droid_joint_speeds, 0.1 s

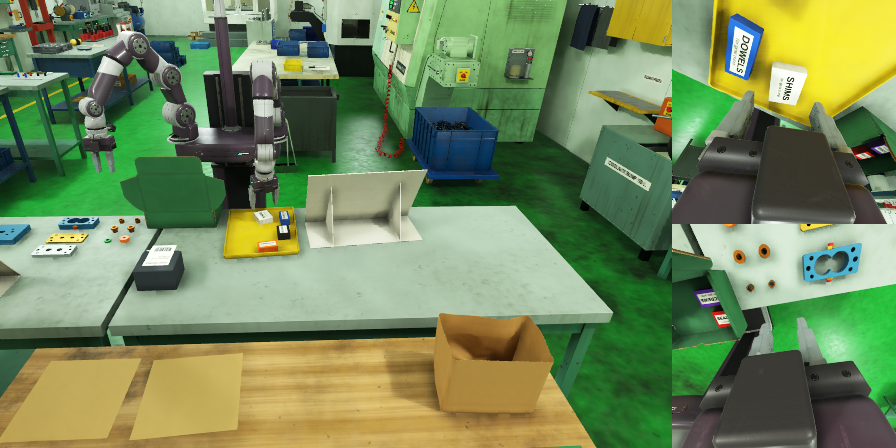R joints 42 12 17 112 4 37 -45, 324 -419 1061, 6 0 -100, 0 -100 0, 36. L joints -1 35 16 110 10 30 16, 376 161 934, -19 -9 -98, 41 -91 0, 81. Torso joints 772. Base. Camera 1906 307 1695, -87 8 -49, 8 100 2

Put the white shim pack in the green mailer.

[0.00, 0.00, 0.00, 0.00, 0.00, 0.00, 0.00, 0.61, -0.04, 0.09, 0.08, -0.01, 0.06, -0.15, -0.03, 0.14, -0.001, 0.000, 0.000, 0.00]
